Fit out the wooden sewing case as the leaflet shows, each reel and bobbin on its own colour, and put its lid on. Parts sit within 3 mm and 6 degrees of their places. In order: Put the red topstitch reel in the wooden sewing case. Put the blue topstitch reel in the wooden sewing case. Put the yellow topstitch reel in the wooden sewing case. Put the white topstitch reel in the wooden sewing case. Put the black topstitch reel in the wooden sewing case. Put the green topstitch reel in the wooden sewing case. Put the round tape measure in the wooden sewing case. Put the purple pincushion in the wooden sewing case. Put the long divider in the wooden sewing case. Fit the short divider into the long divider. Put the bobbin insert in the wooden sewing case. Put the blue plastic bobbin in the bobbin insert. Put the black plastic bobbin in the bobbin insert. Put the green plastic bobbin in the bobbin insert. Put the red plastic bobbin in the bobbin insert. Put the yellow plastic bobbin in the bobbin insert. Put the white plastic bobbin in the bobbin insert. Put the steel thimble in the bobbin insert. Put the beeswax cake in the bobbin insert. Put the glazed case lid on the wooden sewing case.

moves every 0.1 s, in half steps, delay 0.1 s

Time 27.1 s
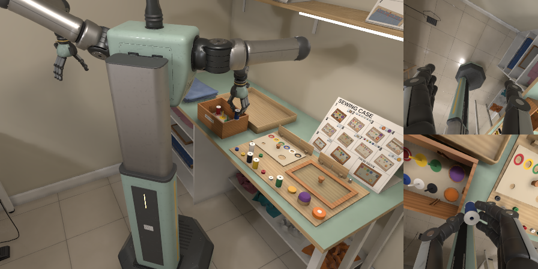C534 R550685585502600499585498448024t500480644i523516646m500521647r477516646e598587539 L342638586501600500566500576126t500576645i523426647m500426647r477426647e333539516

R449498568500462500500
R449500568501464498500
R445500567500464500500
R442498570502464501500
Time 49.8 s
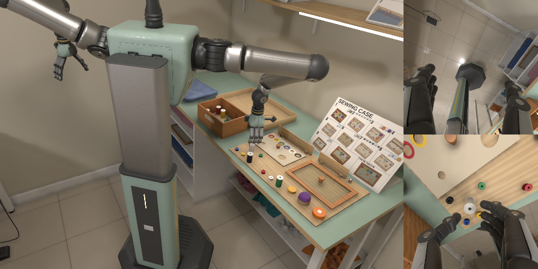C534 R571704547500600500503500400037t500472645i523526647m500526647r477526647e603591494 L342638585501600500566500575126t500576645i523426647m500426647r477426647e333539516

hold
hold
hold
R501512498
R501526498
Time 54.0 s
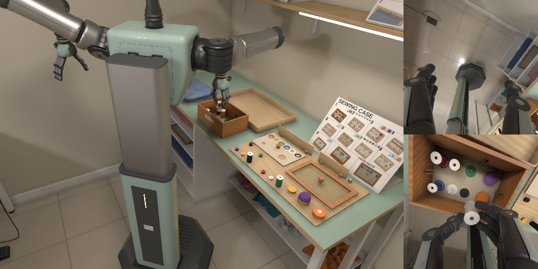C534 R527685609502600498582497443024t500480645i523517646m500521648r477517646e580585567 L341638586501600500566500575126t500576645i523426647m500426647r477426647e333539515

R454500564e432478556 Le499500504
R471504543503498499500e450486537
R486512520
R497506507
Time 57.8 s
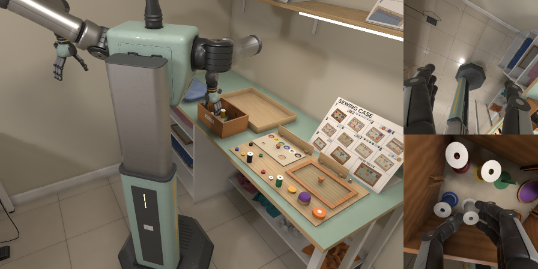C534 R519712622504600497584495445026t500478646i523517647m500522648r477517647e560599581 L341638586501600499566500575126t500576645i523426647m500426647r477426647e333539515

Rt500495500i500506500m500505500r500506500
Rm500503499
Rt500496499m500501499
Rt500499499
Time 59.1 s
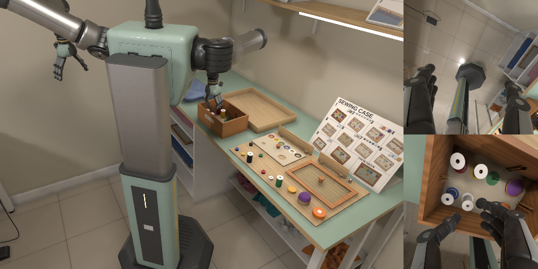C534 R521698619503600498583496444037t500472645i523526647m500526647r477526647e567590578 L341638586501600499566500575126t500576645i523426647m500426647r477426647e333539515

R529476440503508503500
R522488453501504503500
R514496469
R506500483
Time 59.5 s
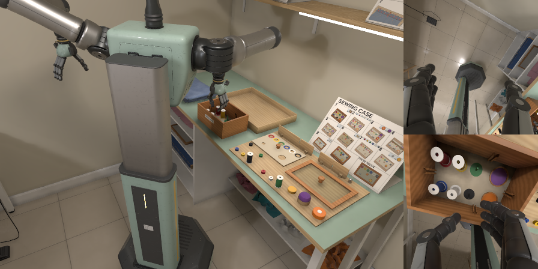C534 R525692608500600500579500439037t500472645i523526647m500526647r477526647e578586569 L342638585501600500566500575126t500576645i523426647m500426647r477426647e333539515

R503500493
hold
hold
B500500499
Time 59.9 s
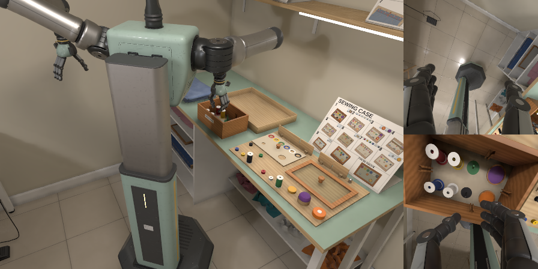C534 R527692606500600500579500439037t500472645i523526647m500526647r477526647e579586568 L341638586501600499566500575126t500576645i523426647m500426647r477426647e333539516

B496498492
B488493478
B480489463
B473486450
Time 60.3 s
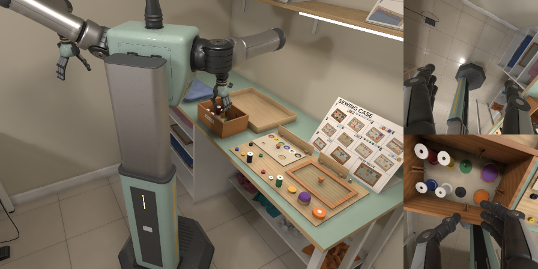C534 R531693600500600500577500436037t500472645i523526647m500526647r477526647e582586561 L345639588501600499569500572126t500576645i523426647m500426647r477426647e334539517

B467483439
B464482432
B463481429
B464482431
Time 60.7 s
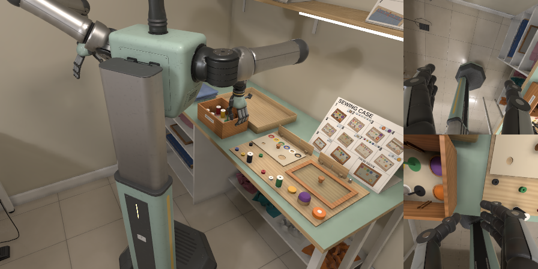C534 R549692571500600500565500424037t500472645i523526647m500526647r477526647e593586523 L364638589501600500580500560126t500576645i523426647m500426647r477426647e341539522

B467484437
B472486446
B478488458
B486492473
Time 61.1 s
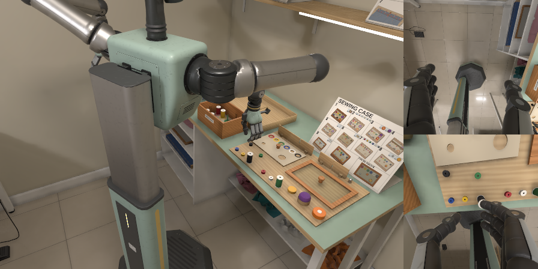C534 R564692533500600500548500412037t500472645i523526647m500526647r477526647e596586481 L386638589500600499591500542126t500576645i523426647m500426647r477426647e349539529

B494497487
hold
hold
hold
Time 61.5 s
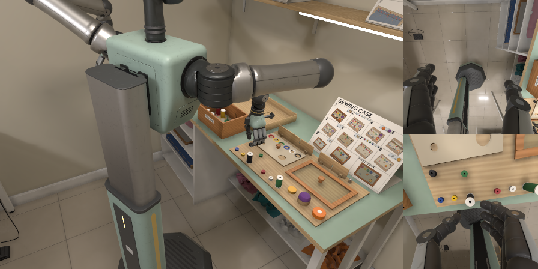C534 R565692527500600500545500411037t500472645i523526647m500526647r477526647e596586469 L390638589500600499592500539126t500576645i523426647m500426647r477426647e352539531

hold
hold
hold
hold
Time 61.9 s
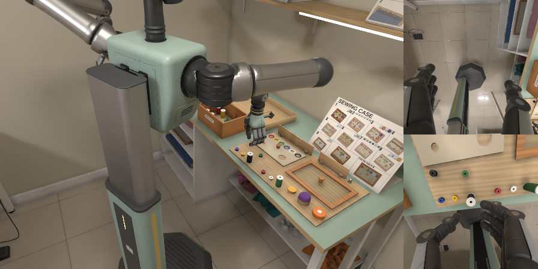C534 R565692527500600500545500411037t500472645i523526647m500526647r477526647e596586469 L390638589500600499592500539126t500576645i523426647m500426647r477426647e352539530

hold
R498516499
R499534497
R500554496
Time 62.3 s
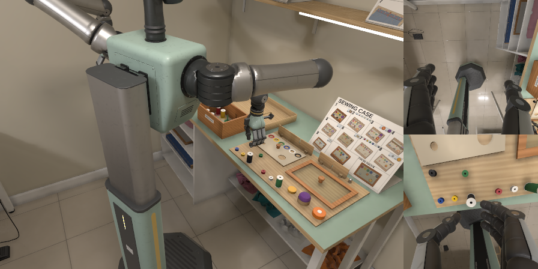C534 R565695527500600500545500411037t500472645i523526647m500526647r477526647e596587470 L390638590500600499592500539126t500576645i523426647m500426647r477426647e352539530

R500568496
R500568496
R499558497
R499540497
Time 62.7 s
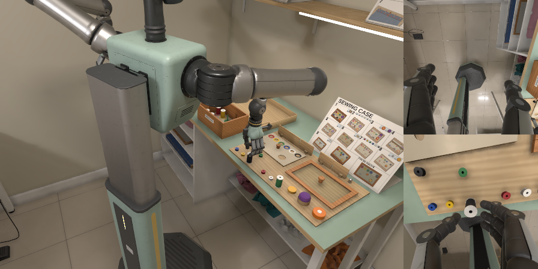C534 R565709527500600500545500411037t500472645i523526647m500526647r477526647e595595472 L390638589500600499592500539126t500576645i523426647m500426647r477426647e352539530

R501524498
R501510498
hold
hold
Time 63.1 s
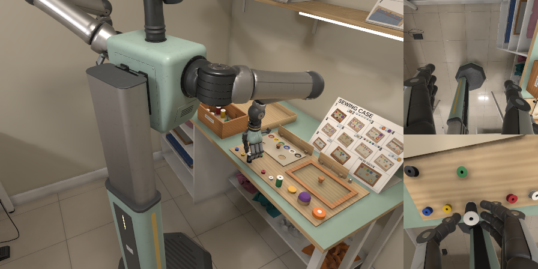C534 R565714527500600500545500411037t500472645i523526647m500526647r477526647e594599473 L390638590500600499592500539126t500576645i523426647m500426647r477426647e352539530

Rt500501500i500498500m500498500r500498500
Rt500505500i500495500m500494500r500495500
Rt500508500
Rt500505500i500495500m500494500r500495500
Rt500505500i500495500m500494500r500495500
Rt500505500i500495500r500495500
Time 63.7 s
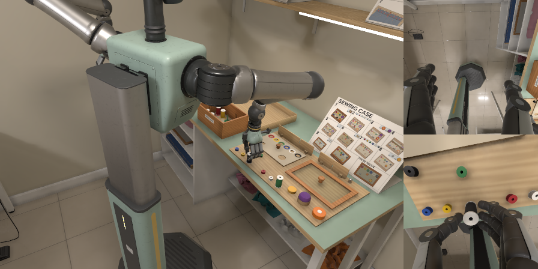C534 R565714527500600500545500411026t500477645i523522647m500521647r477522647e594599473 L390638590500600499592500539126t500576645i523426647m500426647r477426647e352539530

Rt500502499i500500499m500499499r500500499
Rt500504498i500500499m500498498r500500499
R499496497
R499480497t500505499i500498500m500494499r500498500
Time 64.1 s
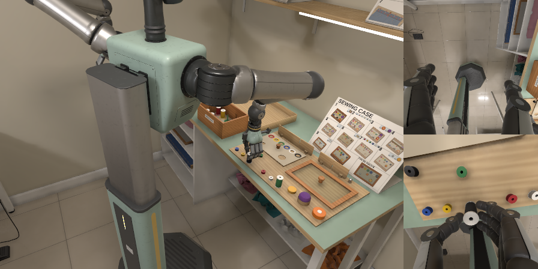C534 R565714527500600500545500411025t500479645i523519646m500521647r477519646e594599473 L390638590500600499592500539126t500576645i523426647m500426647r477426647e352539530

R501456498
R502428501t500503500
R503408503498502499500e504444500
R505402510496502499500e499438508 Le500496504
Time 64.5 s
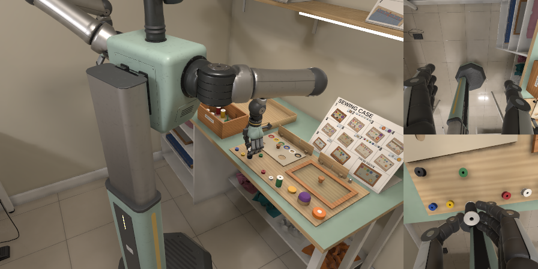C534 R565707527500600500545500411024t500480644i523517646m500521647r477517646e595594471 L390638590500600499592500539126t500576645i523426647m500426647r477426647e352539530

R508408518494502498500
R511438521
R510466523
R508486514500500500500
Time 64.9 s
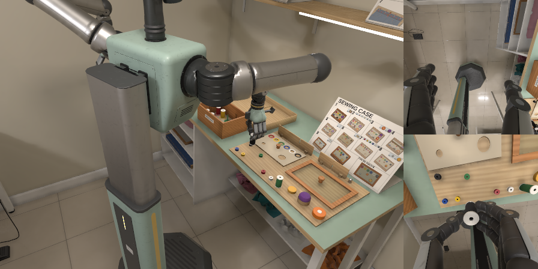C534 R566688530501600498544498410024t500479645i523517646m500520647r477517646e595583473 L390638589501600499592500539126t500576645i523426647m500426647r477426647e352538530

hold
hold
R499498497
hold
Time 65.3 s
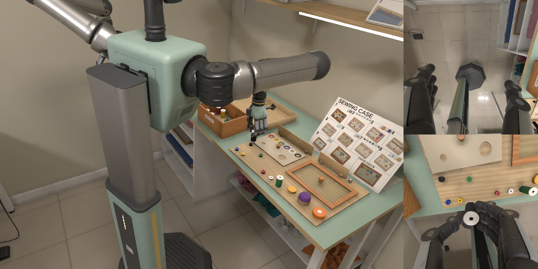C534 R568685533501600497543497410024t500479645i523517646m500520647r477517646e594582474 L390638590500600499592500539126t500576645i523426647m500426647r477426647e352538530

hold
B502501504
B507504514
B514509529
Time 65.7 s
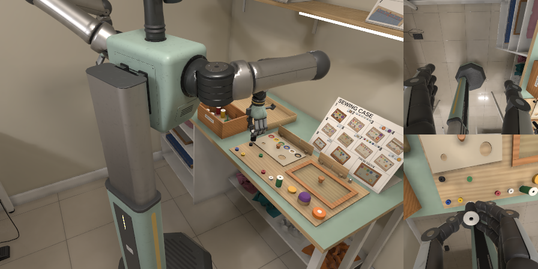C534 R567685533501600498544497410024t500479645i523517646m500520647r477517646e594582475 L389638589500600499592500540126t500576645i523426647m500426647r477426647e352538530

B522514544
B527518556
B531521564
B533523569
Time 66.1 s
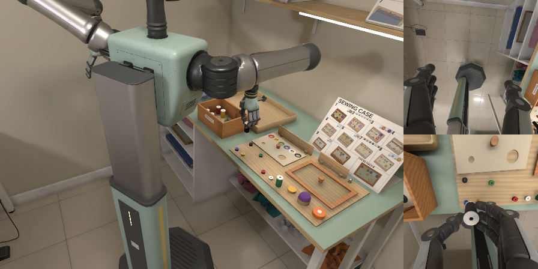C534 R562685552501600498553498415024t500479645i523517646m500520647r477517646e593582502 L379638589500600500587500549126t500576645i523426647m500426647r477426647e346538527

B534524570
B532522567
B528519559
B523516550
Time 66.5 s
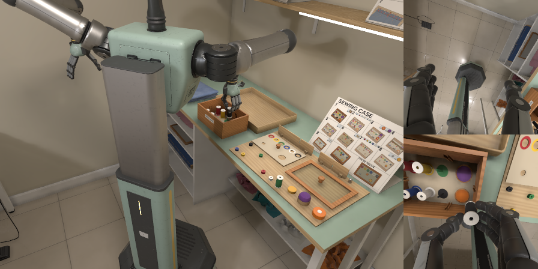C534 R540685594502600498571497429024t500479645i523517646m500520647r477517646e584582547 L353638589501600499574500567126t500576645i523426647m500426647r477426647e337538520

B517512536
B510507522
hold
hold
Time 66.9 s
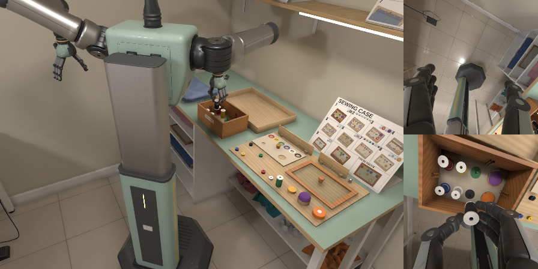C534 R525685612503600498578497438024t500479645i523517646m500520647r477517646e575582570 L340638585501600499566500576126t500576645i523426647m500426647r477426647e333538514

hold
hold
hold
hold
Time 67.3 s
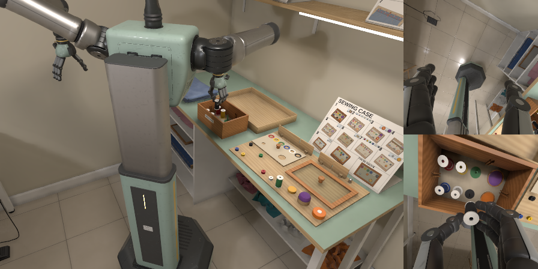C534 R526685611502600499579497438024t500479645i523517646m500520647r477517646e575582570 L341638584501600500565500576126t500576645i523426647m500426647r477426647e332538515

hold
hold
hold
hold
